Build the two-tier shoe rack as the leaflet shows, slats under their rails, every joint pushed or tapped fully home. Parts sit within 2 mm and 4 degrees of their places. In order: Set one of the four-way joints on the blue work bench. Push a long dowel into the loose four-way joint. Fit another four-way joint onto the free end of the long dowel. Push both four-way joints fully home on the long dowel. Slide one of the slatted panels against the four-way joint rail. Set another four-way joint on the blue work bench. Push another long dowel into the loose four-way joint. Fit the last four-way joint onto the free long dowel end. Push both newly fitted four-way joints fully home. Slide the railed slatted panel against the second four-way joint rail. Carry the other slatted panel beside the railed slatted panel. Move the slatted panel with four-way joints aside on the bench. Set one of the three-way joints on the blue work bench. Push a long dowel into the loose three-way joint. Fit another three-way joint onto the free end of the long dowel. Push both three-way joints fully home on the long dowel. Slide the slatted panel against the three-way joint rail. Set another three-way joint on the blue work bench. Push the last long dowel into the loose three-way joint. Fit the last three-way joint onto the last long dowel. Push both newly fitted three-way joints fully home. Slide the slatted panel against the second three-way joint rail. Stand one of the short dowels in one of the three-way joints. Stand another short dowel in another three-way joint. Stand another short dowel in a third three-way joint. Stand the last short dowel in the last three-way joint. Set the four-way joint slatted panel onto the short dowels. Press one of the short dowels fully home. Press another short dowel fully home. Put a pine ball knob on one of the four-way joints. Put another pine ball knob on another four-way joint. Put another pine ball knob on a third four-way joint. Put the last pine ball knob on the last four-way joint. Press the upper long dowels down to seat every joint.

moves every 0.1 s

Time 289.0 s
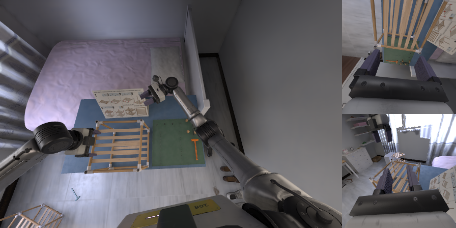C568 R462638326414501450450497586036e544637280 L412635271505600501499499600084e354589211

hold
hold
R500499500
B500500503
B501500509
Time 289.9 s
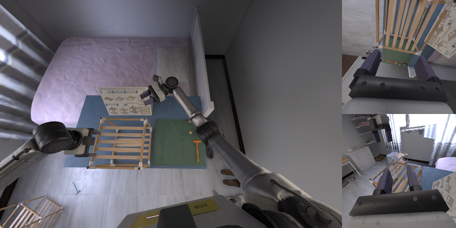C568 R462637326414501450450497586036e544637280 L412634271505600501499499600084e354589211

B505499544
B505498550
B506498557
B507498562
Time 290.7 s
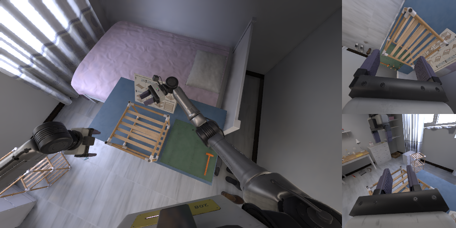C568 R462637326414501450450497586036e544637280 L412634271504600501499499600084e354589211

L501500500 B509495581
B509494582
B509493584
B508492585
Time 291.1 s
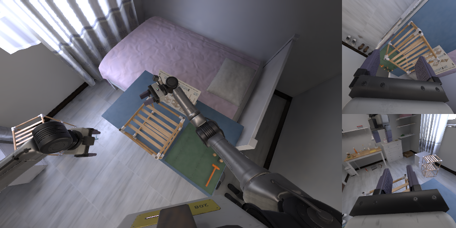C568 R462637326414501450450497586036e544637280 L412634271505600501499499600084e354589211

B508492586
B507492585
B506491583
B506491581
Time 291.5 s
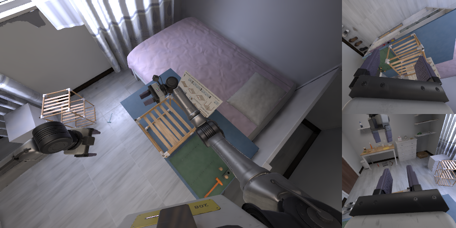C568 R462637326414501450450497586036e544637280 L412634271505600501499499600084e354589211

B505491578
B504492576
B503492572
B502492568
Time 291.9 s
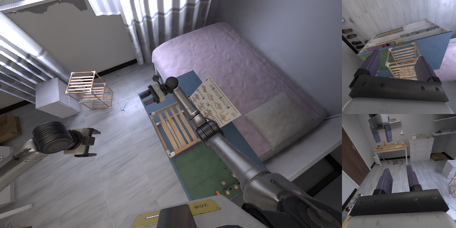C568 R462637326414501450450497586036e544637280 L412634271505600501499499600084e354589211

B502493563
B502494558
B501495552
B501495545
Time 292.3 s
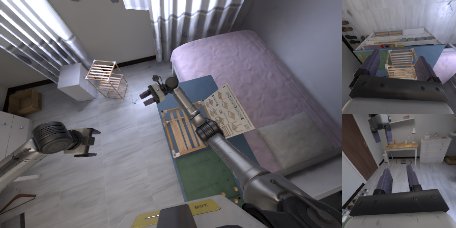C568 R462637326414501450450497586036e544637280 L412634271505600501499499600084e354589211

B501496539
B500497532
B500498525
B500498518
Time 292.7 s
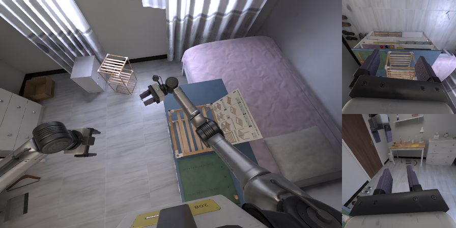C568 R462637326414501450450497586036e544637280 L412634271505600501499499600084e354589211

B500499511
hold
hold
hold
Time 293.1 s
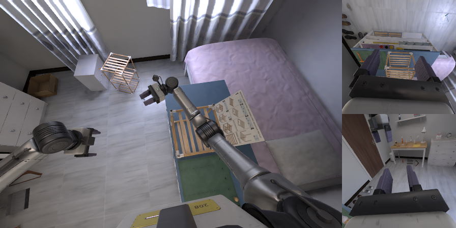C568 R462637326414501450450497586036e544637280 L412634271505600501499499600084e354589211

hold
hold
R514512483501500495514
R529524466503500490500
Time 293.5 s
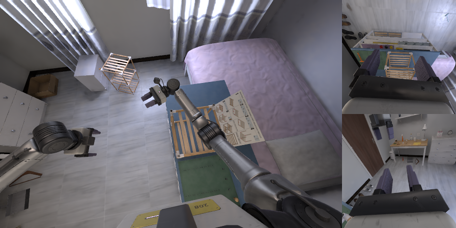C568 R465640321414506450450498586036e547639277 L412634271504600501499499600084e354589211

R539531455504500488500
R540528455504501488500
R541527453504501487500
R542526452503500487500
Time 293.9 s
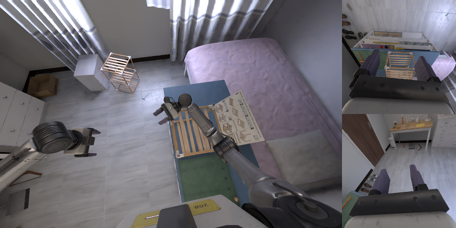C568 R482652301416525452451503587050e568651261 L412634271505600501499499600084e354589211

R542525453503500487500
R542524452504501487500
R543524451504501487500
R543523452504501487500
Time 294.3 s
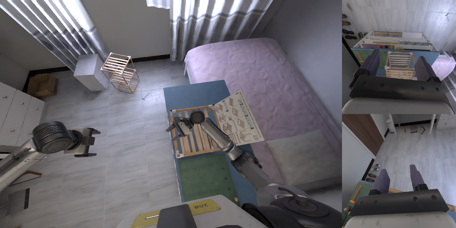C568 R500663280422544455454508588050e589653244 L412634271505600501499499600084e354589211

R542523454504501487500
R542523453504501487500
R543524453504501487500
R542525453504501488500e541479458
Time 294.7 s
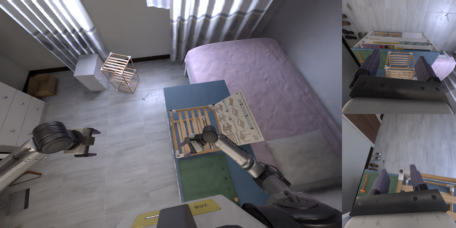C568 R518673260431560460458511590050e609647227 L412634271505600501499499600084e354589211

R541526454504502488500e538476458
R541528454505502487500e536473460
R541530456505502487500e532471462
R540532457505503488500e527470464
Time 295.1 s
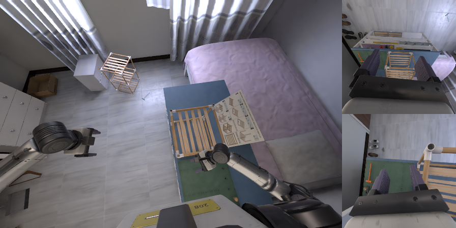C568 R535685240442575467463512592050e624636209 L412634271505600501499499600084e354589211

R539535457505503488500e522471466
R539537458505502487500e516475468
R538537459505503487500e511477469
R538538459505503487500e507479468
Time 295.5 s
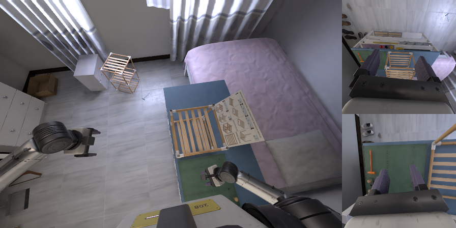C568 R551701221456586475469512594050e631624195 L412634271505600501499499600084e354589211

R539538459505503488500e502481468
R538537459506503488500
R538537459506503488500
R538537459506503488500
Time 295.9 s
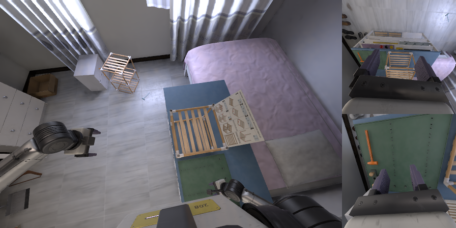C568 R567718203471594484475509596050e631618181 L412634271505600501499499600084e354589211

R538537459506504487500
R538536459506504487500
R537537459506504488500e474500463
R537537461506503489500e469504465
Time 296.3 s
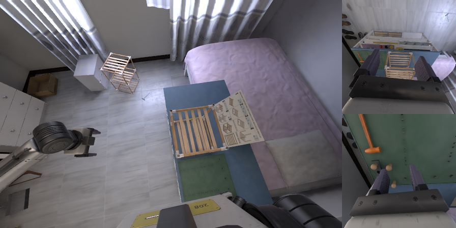C568 R583733185488599493482505598050e622616167 L412634271505600501499499600084e354589211

R532534465506503490500e467508471
R527531472505503491500
R517528482504502493500
R509525492502501496500
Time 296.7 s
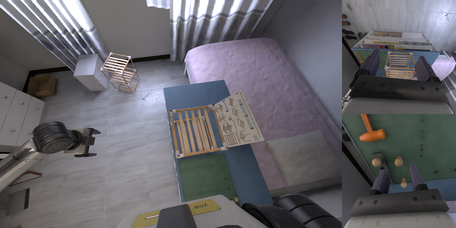C568 R592746174499600500486500599050e609621158 L412634271504600501499499600084e354589211

R503516498
R502505501500500499500
R500500500
hold
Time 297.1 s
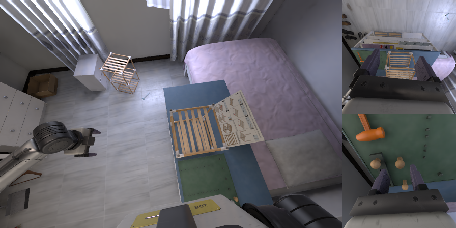C568 R593749174500600500486500599050e607624159 L412634271505600501499499600084e354589211

hold
hold
hold
R500509501500500500494
R499518501
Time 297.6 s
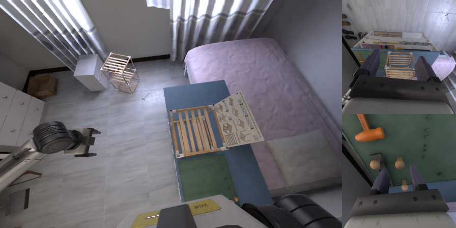C568 R593750174500600500486500599050e606625160 L412634271505600501499499600084e354589211

R498522502
R498521501
R499517500
R500513500500500500460
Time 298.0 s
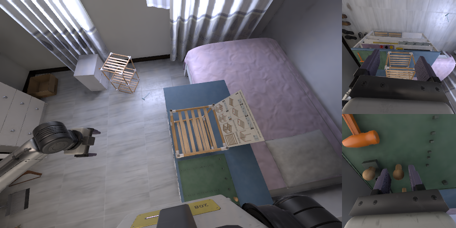C568 R592759175500600500486500599044e602632165 L412634271504600501499499600084e354589211

R500508500500500500460
R500504500500500500464
hold
hold
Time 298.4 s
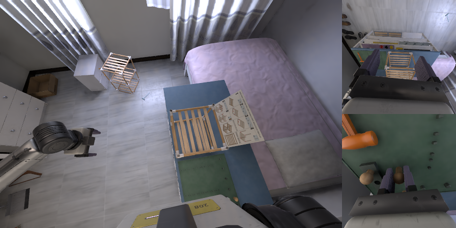C568 R592761175500600500486500599023e600634166 L412634271505600501499499600084e354589211

hold
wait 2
R500485500
R502469502
R511460511500496500500
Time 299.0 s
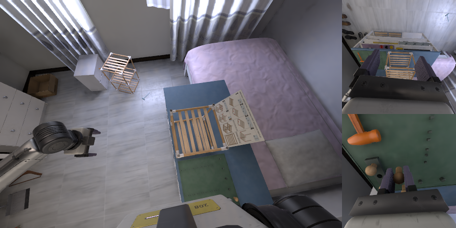C568 R593753175500600500485501599023e604629162 L412634271505600501499499600084e354589211

R520461525501492500500
R528467539500489500500
R534474546500487500500e549480537
R537479552500485500500e546483546
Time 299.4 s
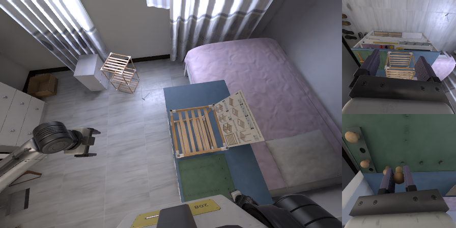C568 R606740192500600500469500595023e623618170 L412634271505600501499499600084e354589211

R536481552500485500500
R532480554500485500500
R527479556500486501500
R520477558500486500500
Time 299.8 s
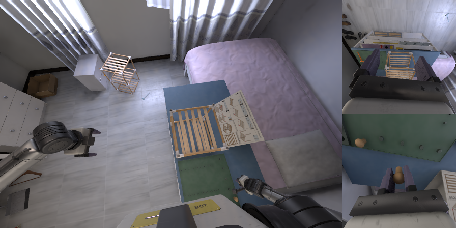C568 R619731215500600500449500586023e640610192 L412634271505600501499499600084e354589211

R514476559500486500500
R505476560500486500500
R500476561500485500500e510485544
R496476560499485500500e506487537
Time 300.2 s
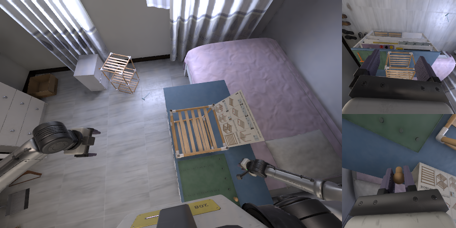C568 R622720241501600500431500573023e648602214 L412634271504600501499499600084e354589211

R494476560500486500500
R494476561500486500500
R494476560500486501500
R494475561500486501500
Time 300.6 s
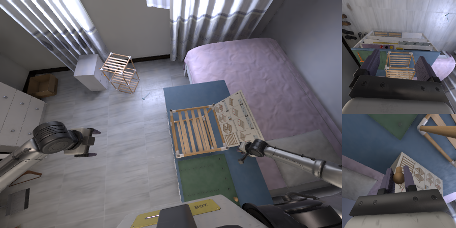C568 R620710267500600500418500557023e649598227 L412634271504600501499499600084e354589211

R494476561500486500500
R494476560500485500500
R492476560500485500500
R489476559501486500500
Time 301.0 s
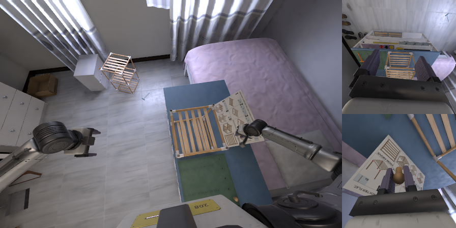C568 R618699293500600500407500538023e647601235 L412634271504600501499499600084e354589211

R484476559501486500500
R478477556500485500500
R471477554500485500500
R464479550500486500500
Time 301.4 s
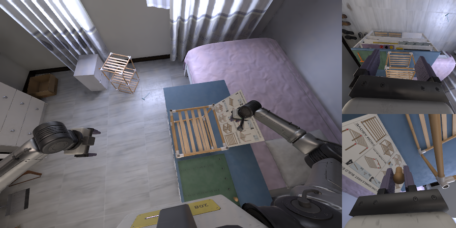C568 R608689317500600500401500517023e640609247 L412634271504600501499499600084e354589211

R459480546500486499500
R455481544500486500500
R455482542501486500500
R459486537501487500500
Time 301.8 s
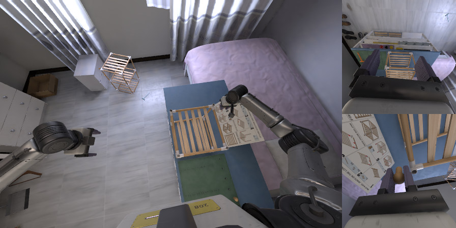C568 R589681336500600500400500496023e627617263 L412634271504600501499499600084e354589211

R466491531500490500500
R476500522500493500500
R485508513500495500500
R493509505
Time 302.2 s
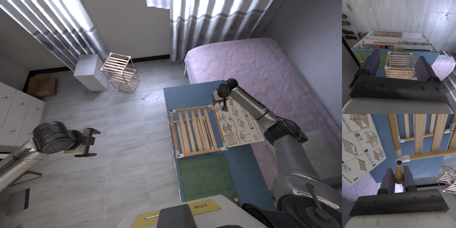C568 R580682344500600499401500486023e617620272 L412634271504600501499499600084e354589211

hold
hold
hold
hold
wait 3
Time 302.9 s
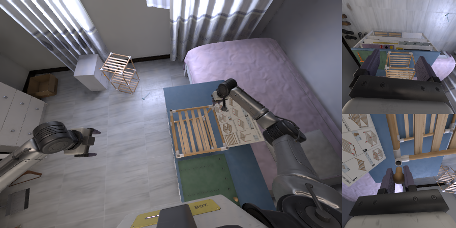C568 R580682344500600500401500486023e616620273 L412634271505600501499499600084e354589211

R500504500501500494500
R500507500502500487500
R499509500503500485500
R499509500503500485500
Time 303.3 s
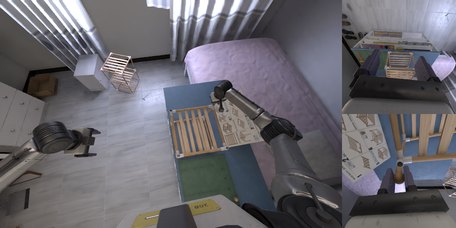C568 R580685344515599502402515486023e613621274 L412634271504600501499499600084e354589211

R500509500502500485500
R500509500502500486500
R500508500502500491500
R500506500
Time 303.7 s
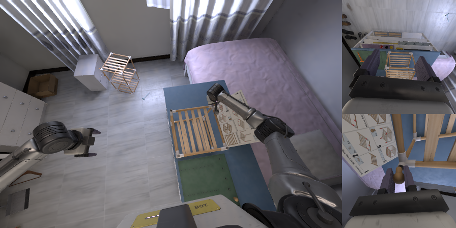C568 R580689344533594504407533487023e608623277 L412634271504600501499499600084e354589211

R499503499500500499500
R498501498
R496500500
R496501501499500501500
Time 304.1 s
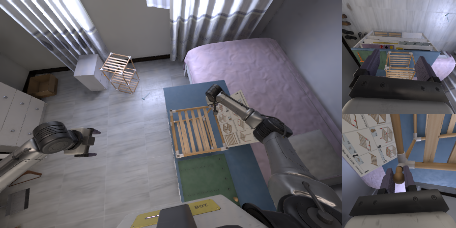C568 R579690344534594505407534487023e608624277 L412634271505600501499499600084e354589211

R498501501499500506500
R501501499499500511500
R503502499498500515500
R503503500497500516500
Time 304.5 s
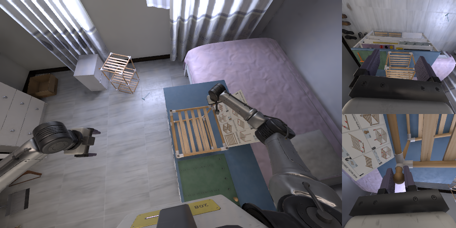C568 R579690344520598503403520486023e610623275 L412634271505600501499499600084e354589211

R503503501497500516500
R504502501498500515500
R503501501499500510500
hold
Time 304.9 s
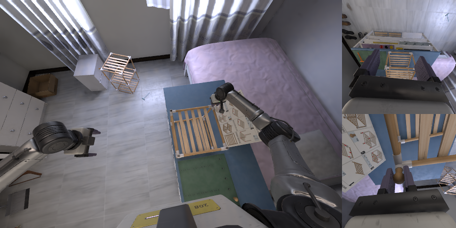C568 R581691344500600500401500486023e613623273 L412634271505600501499499600084e354589211

hold
hold
R500505500
R500510500
